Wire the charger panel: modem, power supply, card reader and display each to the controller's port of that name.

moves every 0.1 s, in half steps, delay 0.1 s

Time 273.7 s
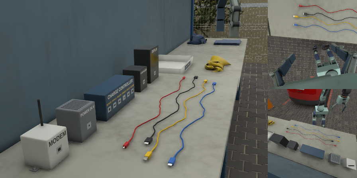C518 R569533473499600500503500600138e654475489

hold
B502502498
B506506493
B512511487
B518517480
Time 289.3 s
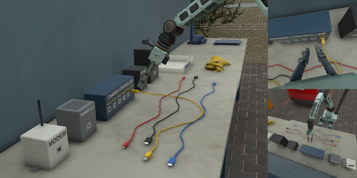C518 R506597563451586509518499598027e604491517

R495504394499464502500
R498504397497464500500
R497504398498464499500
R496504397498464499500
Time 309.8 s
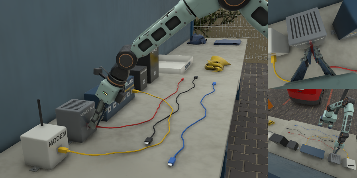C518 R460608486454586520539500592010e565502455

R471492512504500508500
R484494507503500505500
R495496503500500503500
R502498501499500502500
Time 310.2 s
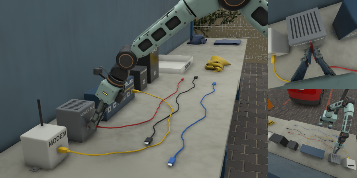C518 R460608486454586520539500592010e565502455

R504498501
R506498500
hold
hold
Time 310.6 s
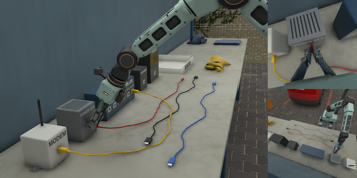C518 R460608486453586519539501592010e566501456

R502500501500500497513
R499500502
hold
hold
hold
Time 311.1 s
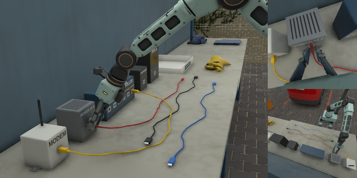C518 R460608486454587519539500592024e565501456

R501494498
R512474495
R528454495502502501500
R548446514502510501500
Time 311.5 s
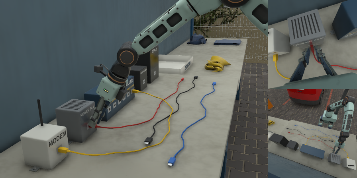C518 R461606486454587519538500592024e567500455

R562454542500518500500
R561474570498528499500
R557496587500534497500
R555508593501536498500
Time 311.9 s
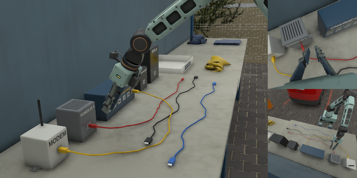C518 R475596497457586526553501585024e576491454

R555506593500538500500
R558504593500538500500
R556506592501536498500
R558506593501538498500
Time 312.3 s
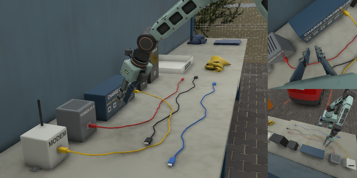C518 R486598515465587536572501569024e576491455

R556506592501538498500
R555506593501536498500
R556506595501536498500e477520512
R556506592500538500500
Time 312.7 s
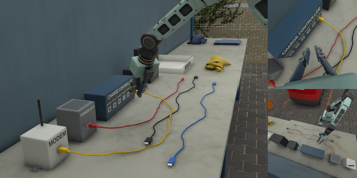C518 R498599535477587544589500546024e573493457

R554506591500538500500
R556506592501536498500
R557506590501536498500
R554504591502536501500
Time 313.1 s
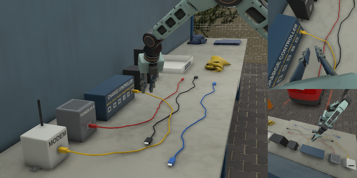C518 R512601558492587549599500516024e567498463

R558506593502538501500
R558508593500538500500
R556506589501536498500
R556506589501536498500
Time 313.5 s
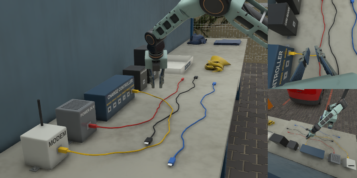C518 R525602579506587549599500487024e562505473

R551506582500534500500
R543504567502526501500
R528502544502518501500
R513500522
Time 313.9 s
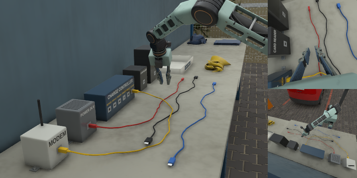C518 R535603595517587546594500465024e559514487

hold
hold
hold
hold
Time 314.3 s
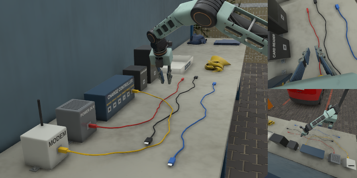C518 R536603597518587546593500463024e559515489

B499497500
B499493500
B499489500
B498485500
B497481500
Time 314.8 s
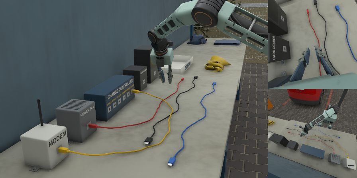C518 R537603599518587546593500463024e560515491

B497478500
B497474500
B496471500
B496468499
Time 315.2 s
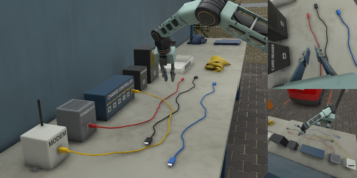C518 R542603608518587546593500463024e565515500

B495467499
B495465500
B495463500
B495463500
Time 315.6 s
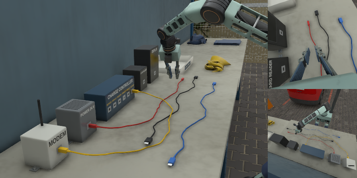C518 R550603621518587546593500463024e572515513

B495463500
B495463500
B495464499
B496467499
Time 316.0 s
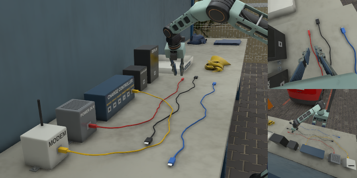C518 R557603633518587546593500463024e581515527

B496469500
B496470500
B496473500
B497477500
